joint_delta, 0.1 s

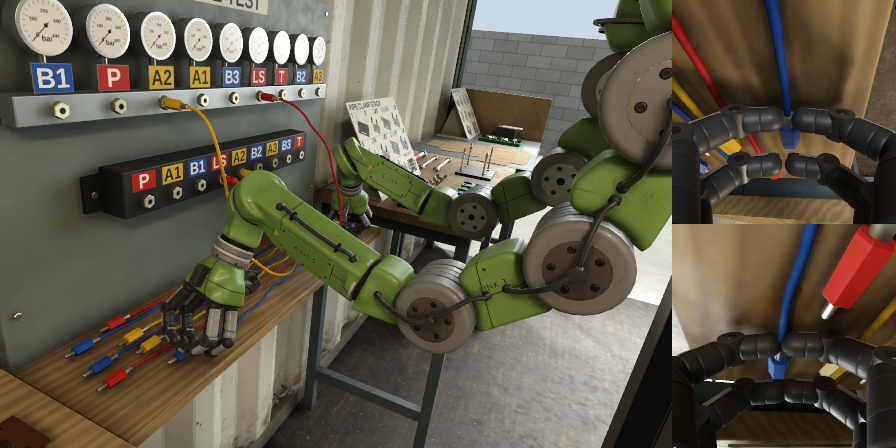R joints 5 16 24 66 114 117 116, 598 -356 6, 13 -47 -87, 97 26 0, 0, tips 18 -9 127, 18 7 127, -18 6 126, -18 -6 126. L joints -4 11 27 72 109 122 122, 587 280 9, 17 46 -87, -97 24 -6, 4, tips 18 12 129, 18 -8 128, -18 -9 128, -18 9 129. Torso joints 655. Base. Camera 176 708 452, 37 -86 -36, -90 -43 10

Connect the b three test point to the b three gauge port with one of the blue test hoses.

R500501500499500500500514t500494505i500509506m500507504r500493504 L492525495464478521492506t500501502i500494502m500495503r500505502 B500500500
